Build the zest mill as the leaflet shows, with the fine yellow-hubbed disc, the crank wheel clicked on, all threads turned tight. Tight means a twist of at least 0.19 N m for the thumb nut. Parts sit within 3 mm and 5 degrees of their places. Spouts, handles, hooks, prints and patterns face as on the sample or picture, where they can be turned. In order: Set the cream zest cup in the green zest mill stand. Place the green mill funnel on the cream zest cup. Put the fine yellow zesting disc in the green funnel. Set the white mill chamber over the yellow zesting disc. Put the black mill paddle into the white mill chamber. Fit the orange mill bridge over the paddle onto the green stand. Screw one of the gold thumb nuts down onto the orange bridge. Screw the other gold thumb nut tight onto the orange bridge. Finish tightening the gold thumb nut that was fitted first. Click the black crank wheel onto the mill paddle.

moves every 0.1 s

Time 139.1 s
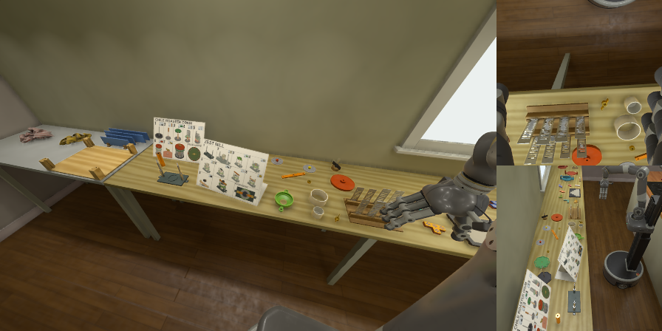C539 R635617320500600500406500535152t500408676i530590678m500590678r470590678e560528259 E520539

Rt500501500i500499500m500499500r500499500
R497505506500501500500t500509500i500491500m500491500r500491500
R492513515500502500500t500512500i500488500m500488500r500488500
R488521525500503500500t500511499i500489499m500489499r500489499
R485527533500504500500t500508499i500490499m500490499r500490499
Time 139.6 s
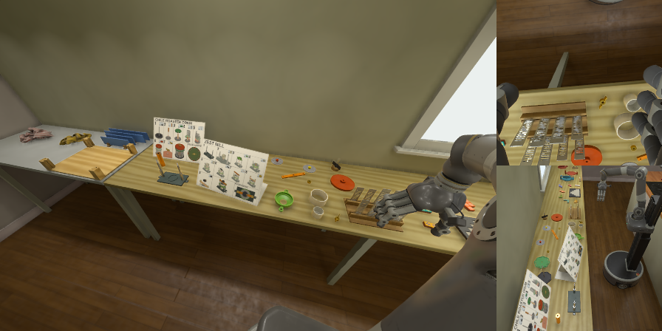C539 R632624329500600500408500539133t500420676i530576678m500576678r470576678e562529263 E520539

R483530536500505500500t500507500i500489500m500489500r500489500
R482530536500505500500t500506500i500488500m500488500r500488500
R482529536501505499500t500507500i500488500m500488500r500488500
R483529536501505499500t500508499i500488500m500488500r500488500
R483530535501504500500t500508499i500488500m500488500r500488500
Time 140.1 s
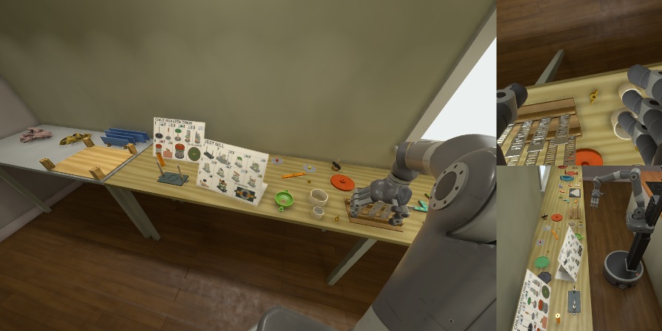C539 R622641349500600499412501548104t500430676i530558678m500558678r470558678e566534276 E520539

R483530536501504500500t500509500i500489500m500489500r500489500
R483529536501505500500t500510500i500495500m500495500r500495500
R482529536501505500500t500511500i500497500m500497500r500497500
R482530536501505500500t500511500
R483530536501504500500t500502500i500497500m500497500r500497500
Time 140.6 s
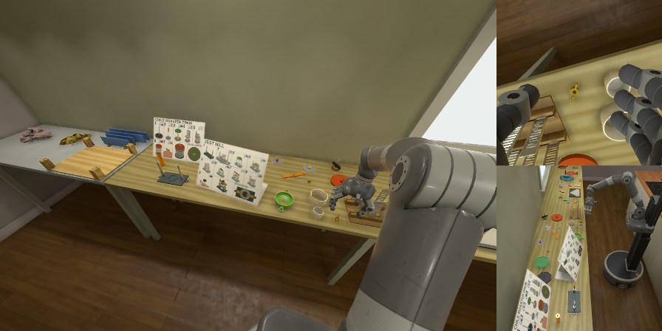C539 R612658369500600499417500556083t500444676i530550678m500550678r470550678e569542293 E520539

R483530536501504500500t500510500i500492500m500492500r500492500
R483529536501505499500t500502500i500499500m500499500r500499500
R483529536501505499500t500512499i500496500m500496500r500496500
R483529536501504500500t500501500i500503500m500503500r500503500
R485526531501504500500i500503500m500503500r500503500
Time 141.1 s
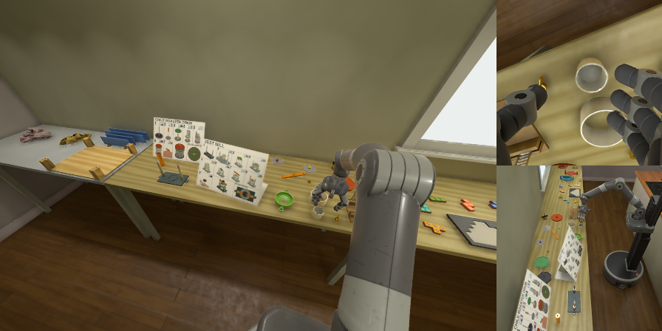C539 R603675389500600499422501563072t500451676i530547678m500547678r470547678e569555310 E520539

R489520524501503500500
R493511515501502500500t500498500
R498504506
hold
hold
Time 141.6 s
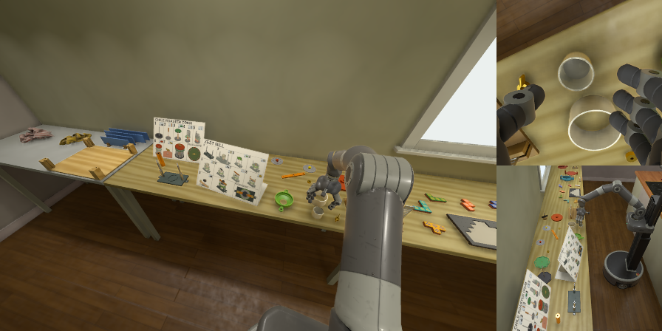C539 R601679395500600500424500565077t500449676i530549678m500549678r470549678e568561316 E520539

hold
hold
R501513499
R502527498
R503538499
R502542499
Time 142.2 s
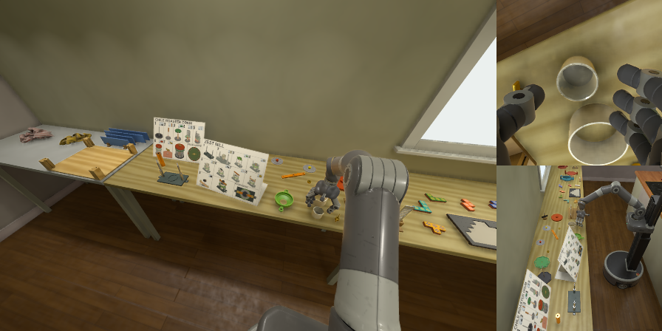C539 R602690394500600499424500565077t500449676i530549678m500549678r470549678e570566319 E520539

R501536499e501517512
R501525499
R500512500
hold
hold
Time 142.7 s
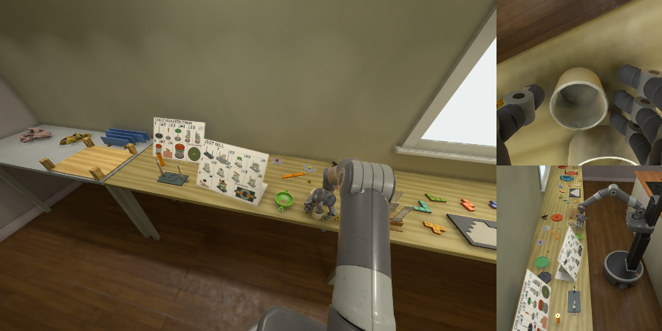C539 R602702394500600500424500565077t500449676i530549678m500549678r470549678e571572323 E520539

hold
hold
Rt500505500i500495500m500495500r500495500
hold
Rt500505500i500495500m500495500r500495500
Rt500505500i500495500m500495500r500495500
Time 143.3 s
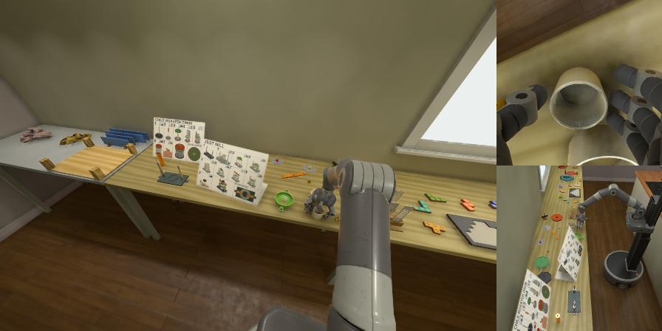C539 R602702394500600500424500565069t500453676i530545678m500545678r470545678e571572323 E520539

Rt500505500i500495500m500495500r500495500
Rt500505500i500495500m500495500r500495500
Rt500505500i500495500m500495500r500495500
Rt500505500i500495500m500495500r500495500
Rt500505500i500495500m500495500r500495500
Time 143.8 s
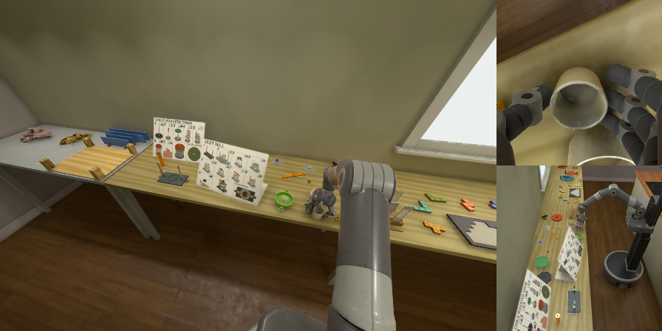C539 R602702394500600500424500565055t500459676i530538678m500538678r470538678e571572323 E520539

Rt500505500i500495500m500495500r500495500
Rt500500499i500495500m500500499r500495500
Ri500495500r500495500
Ri500495500r500495500
Ri500495500r500495500
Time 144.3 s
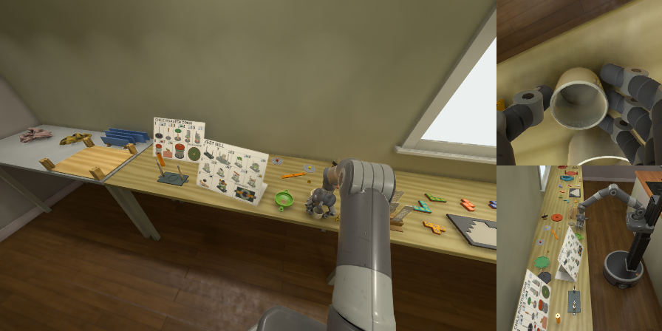C539 R602702394500600500424500565054t500460675i530530678m500538678r470530678e571572323 E520539

Ri500495500m500501500r500495500
Ri500495500r500495500
Rt500500501i500495500r500495500
Ri500495500r500495500
Ri500495500r500495500
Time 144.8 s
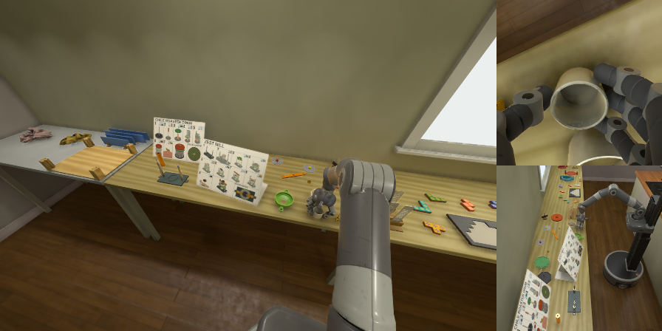C539 R602702394500600500424500565055t500460676i530523678m500538678r470523678e571572323 E520539

Ri500495500r500495500
Ri500498500r500495500
Rr500499500
Rt500507498i500497499m500498500r500498499
Rt500513497i500494498m500495500r500495498
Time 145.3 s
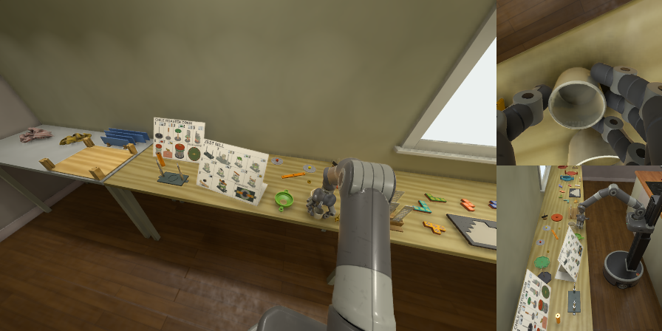C539 R602702394500600500424500565055t500459676i530520679m500538678r470520678e571572323 E520539

Rt500517496i500492497m500493499r500493497
Rt500514497i500492497r500492497
Rt500515497i500490497m500493499r500491497
hold
Ri500491497
Rm500494499r500491497
hold
R500492500
R500477500
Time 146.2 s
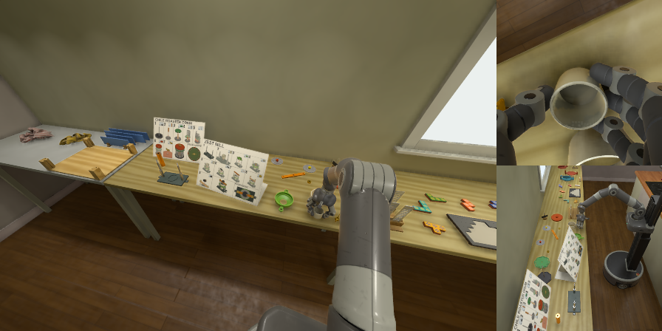C539 R602700394500600500424500565050t500462676i530519678m500536678r470519678e571571322 E520539

R500462500
R500452499
R500447500
R500446500
R500451500
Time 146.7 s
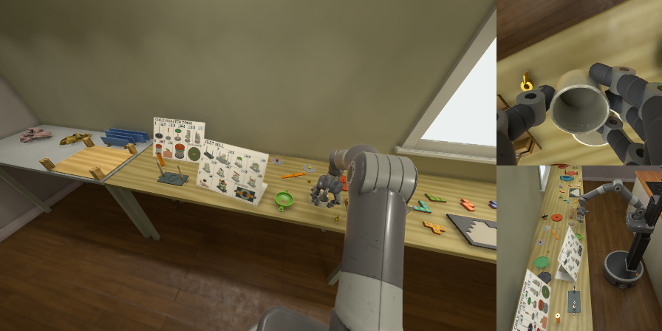C539 R602674394500600500424500565050t500463676i530519678m500536678r470519678e568559314 E520539

R500461500
R500476501
R501491500
R500499500
R500500500
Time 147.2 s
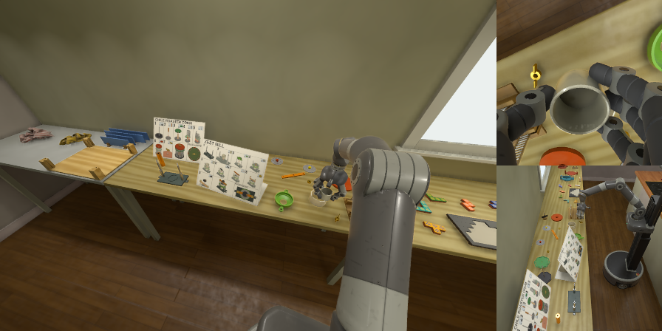C539 R602663394500600500424500565050t500463676i530519678m500536678r470519678e567555310 E520539

hold
B500500503
B500500513
B500500527
R498499501 B500500541
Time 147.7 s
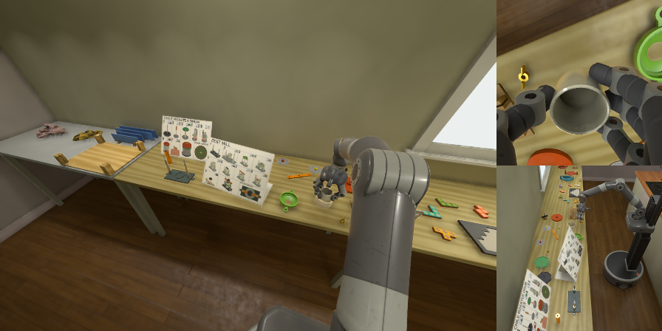C539 R602663394500600500424500565050t500463676i530519678m500536678r470519678e568555310 E520539

B500500552
R498500500 B500500561
B500500567
R499499500 B500500571
B500500572
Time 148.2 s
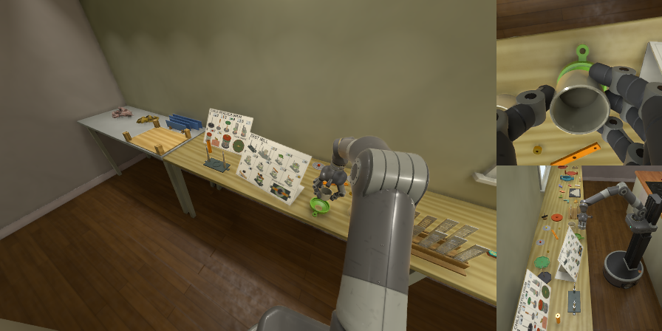C539 R601663395500600500424500565050t500463676i530519678m500536678r470519678e569555310 E520539

B500500570
B500500565
B500500557
B500500547
B500500535
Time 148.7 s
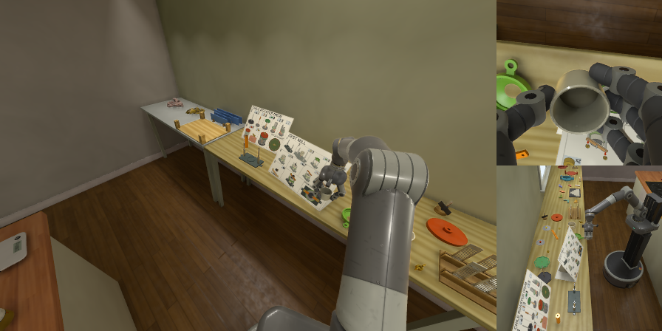C539 R601663395500600500424500565050t500463676i530519678m500536678r470519678e568555310 E520539

R502500499 B500500522
B501500510
R502500499 B505500505
B513500510
R500500501 B523500519
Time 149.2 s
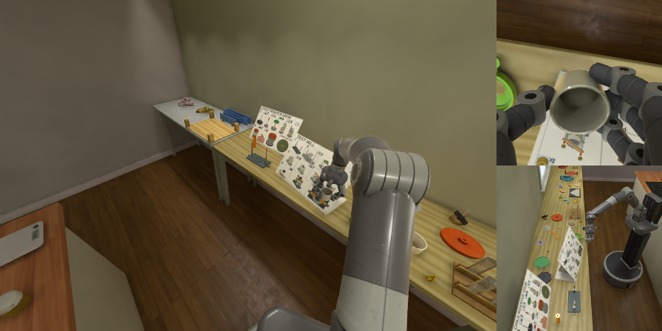C539 R602663395500600500424500565050t500463676i530519678m500536678r470519678e567555310 E520539

B532501528
R499501502 B540501535
Rt500513497i500493498m500493498 B547502540
R500500501 B554502545
B559503549
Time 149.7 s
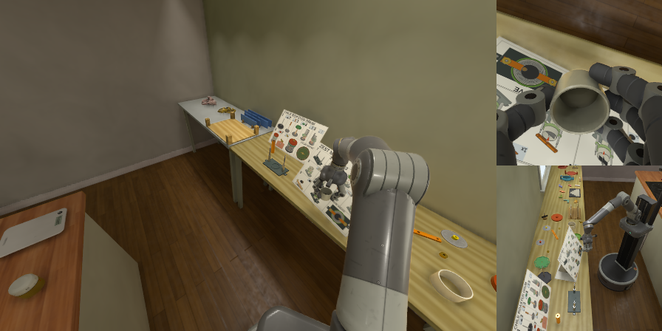C539 R602663395500600500424500565050t500463676i530519678m500536677r470518678e567555307 E520539

B562503553
B565503555
R499499500 B567503556
B567504557
B565504555
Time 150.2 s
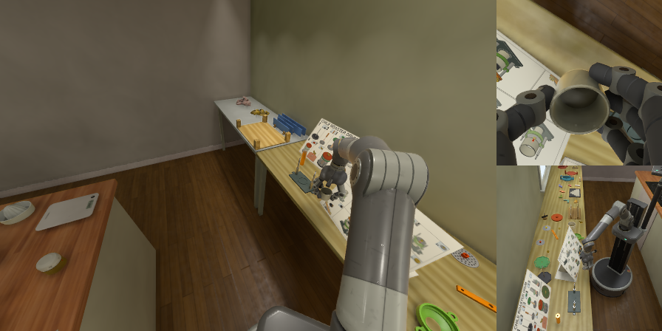C539 R601663394500600500424500565050t500463676i530519678m500536677r470519678e567555306 E520539

B562503551
B558503547
B552503544
B546502538
B539502531
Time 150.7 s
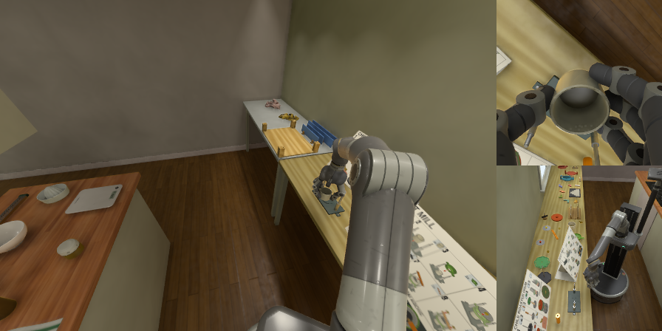C539 R601663394500600499424500565050t500463676i530519678m500536677r470518678e567555308 E520539

R502499498 B530501525
B521501517
B512501510
R500499499501500500500
hold
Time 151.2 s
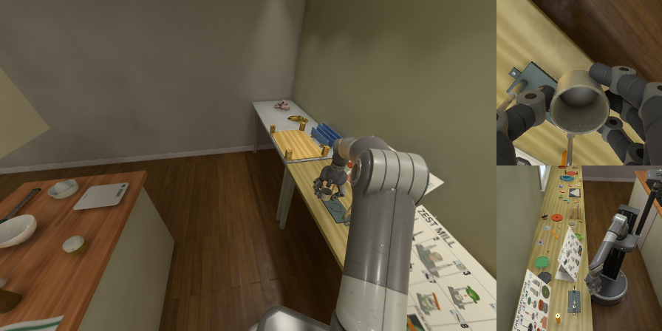C539 R602663394500600500424500565050t500463676i530519678m500536677r470518678e567555310 E520539

hold
hold
R500500500
hold
hold
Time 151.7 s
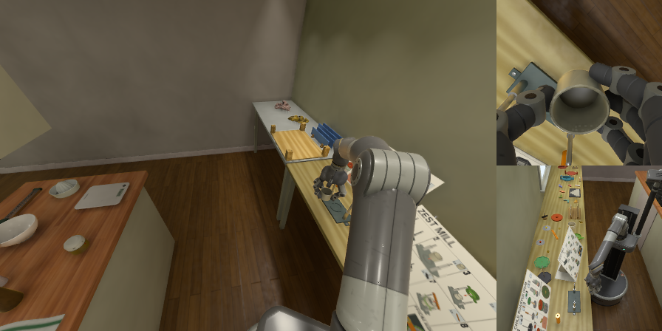C539 R602663394500600500424500565050t500463676i530519678m500536677r470518678e567555310 E520539

hold
B500500500 E499500
E486505
E459515
E426526
E401535
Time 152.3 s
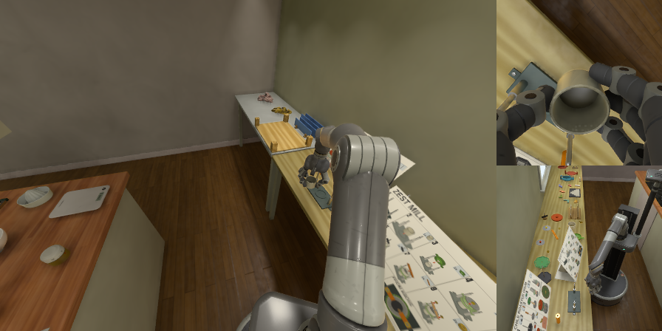C542 R577662408500600500415500553050t500463676i530519678m500536677r470518678e554554320 E511542

E392538
E403534
E432524
hold
hold
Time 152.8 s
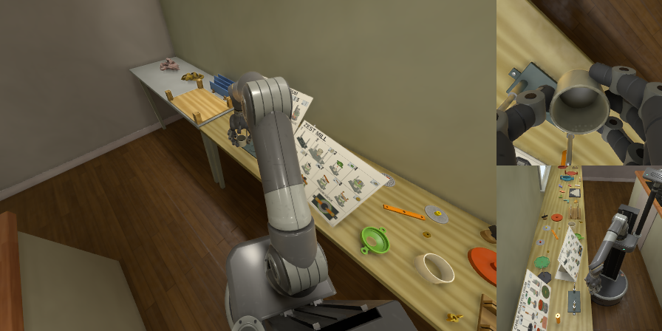C551 R490659427500600500401500510050t500463676i530519678m500536677r470518678e509551338 E485551

hold
hold
hold
hold
R501499502
R508497510500496500500
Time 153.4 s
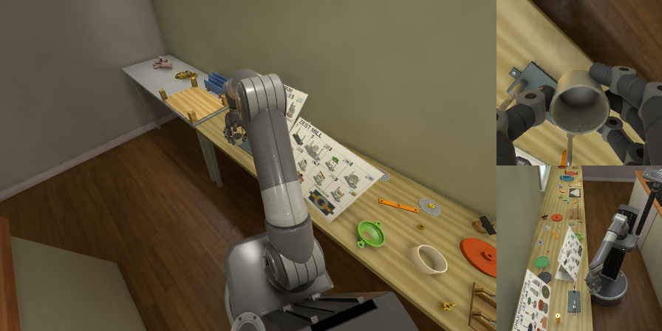C552 R487658428500600500400500508050t500463676i530519678m500536677r470519678e507551338 E484552

R516495521500492501500
R523493531500490501500
R527492537500487501500
R528491539501486501500
R527491537501487501500
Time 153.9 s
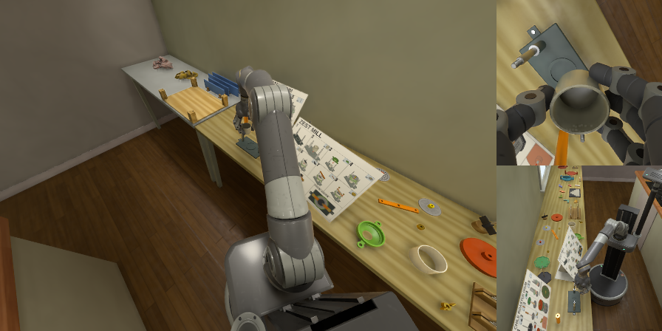C552 R501654446498600500401498485050t500463676i530519678m500536677r470518678e514561349 E484552

R522493530500490501500
R516495522500492501500
R508497512
hold
R500500500501500499500
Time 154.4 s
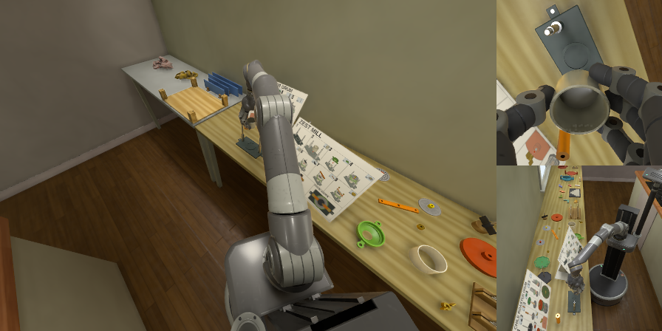C552 R507652454497600500403497475050t500463676i530519678m500536677r470518678e518572356 E484552

R500500500
R501502500
R501512502
R502524503
R501532503
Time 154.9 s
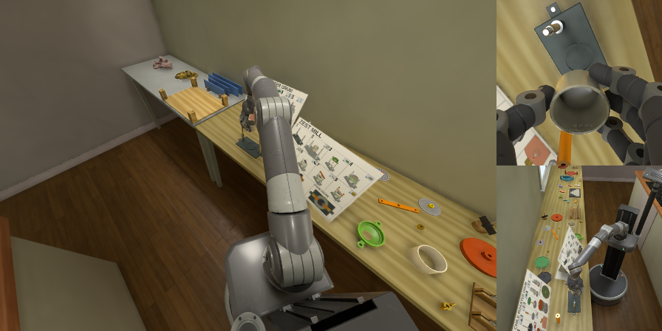C552 R507660455498600500403498475050t500463676i530519678m500536677r470518678e518574357 E484552

R500533501
R500534499
R500534499
R500535500
R500534500
